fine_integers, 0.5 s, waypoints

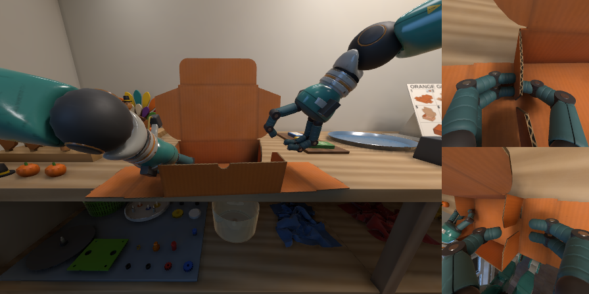R 556 -146 983, 22 55 -81, 18 -84 -52, 40, tips 0 -29 129, 12 28 131, -12 28 131. L 555 117 915, 79 -10 -61, -7 -99 8, 0, tips 0 9 127, 12 -7 129, -12 -7 129. Base. Head 0 17. Camera 200 -1 1080, 96 0 -29, 0 -100 0
55627,-14606,98346,-25459,-1473,-3576,4038,0,-2942,12942,1151,2780,13075,-1151,2832,13080,55506,11750,91494,27310,-475,13364,0,0,903,12724,1152,-665,12895,-1151,-711,12910,0,0,0,-17,2998

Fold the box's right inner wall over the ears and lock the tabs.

56309,-15493,94631,-25168,-241,-1504,3969,0,-2942,12937,1151,2743,13083,-1151,2842,13076,55396,11930,90175,27300,-473,13433,0,0,159,12348,1151,-41,12596,-1151,-24,12613,-3,-6,-2,12,3012
